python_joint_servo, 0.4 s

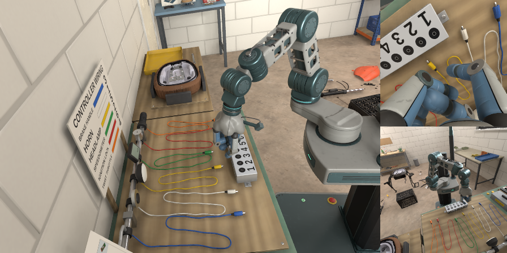R joints 52 -97 17 99 6 55 15, 481 154 133, 16 7 -99, 90 41 17, 0, tips 0 18 133, 20 0 158, 0 -20 97, -20 0 158. Torso joints 540. Base. Camera 439 866 790, 17 -78 -60, -98 -12 -12
arm.servo_j([0.900, -1.686, 0.295, 1.725, 0.106, 0.957, 0.270])
arm.gripper.move(0.000)
arm.move_thumb(0.000, 0.018, 0.133)
arm.move_index(0.020, 0.000, 0.158)
arm.move_middle(0.000, -0.020, 0.097)
arm.move_ring(-0.020, 0.000, 0.158)
torso.move(0.540)
base.move(0.000, 0.000, 0.000)

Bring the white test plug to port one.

arm.servo_j([0.803, -1.629, 0.396, 1.644, 0.095, 0.998, 0.400])
arm.move_thumb(0.000, 0.025, 0.126)
arm.move_index(0.020, 0.000, 0.157)
arm.move_middle(0.000, -0.023, 0.098)
arm.move_ring(-0.020, 0.000, 0.157)
